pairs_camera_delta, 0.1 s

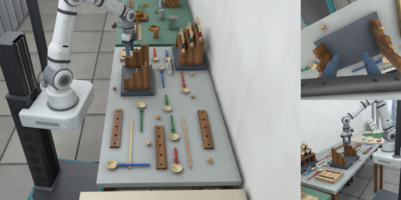R -116 -280 1889, 3 80 60, 31 -58 76, 55. Base. Camera 1969, 0 -80 -60

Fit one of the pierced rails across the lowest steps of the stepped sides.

position x=-7 y=+39 z=-38 rotation rx=+0.5 ry=+5.2 rz=+6.4 grip=+9 | base forward=+0 left=+0 turn_left=+0.0
